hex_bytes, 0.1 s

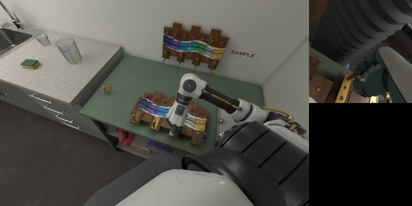R 104 581 278, -4 100 0, -40 -2 -92, 7, tips 16 34 124, 24 56 126, 7 57 125, -10 43 55, -22 41 51. Base. Head -31 54. Camera 685, 0 81 59, 100 0 0

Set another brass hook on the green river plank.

80080581A800800800FFF800800800800800800800800800800800800800800800800800800800800
